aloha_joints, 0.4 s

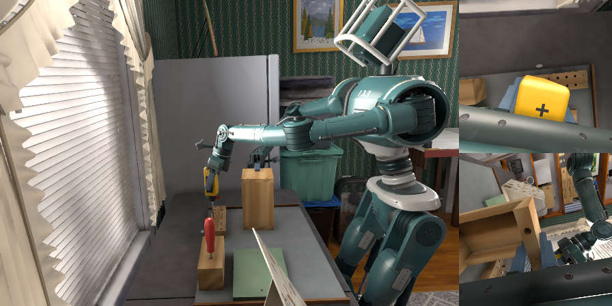R joints 71 56 -114 82 19 63 -47, 446 -168 956, 9 100 0, 0 0 100, 15. L joints 81 -4 -88 47 69 -67 35, 630 -56 951, 35 -12 -93, -32 -95 0, 42. Torso joints 448. Base. Camera 555 1122 1351, 0 -97 -23, -100 1 -4
[1.405, -0.071, -1.543, 0.814, 1.207, -1.172, 0.614, 0.38, 1.237, 0.978, -1.995, 1.439, 0.330, 1.102, -0.826, 0.13, 0.448, 0.000, 0.000, 0.000]

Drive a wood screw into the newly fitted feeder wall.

[1.388, -0.075, -1.546, 0.801, 1.196, -1.156, 0.611, 0.29, 1.233, 0.976, -1.994, 1.434, 0.333, 1.104, -0.827, 0.00, 0.448, 0.000, 0.000, 0.000]
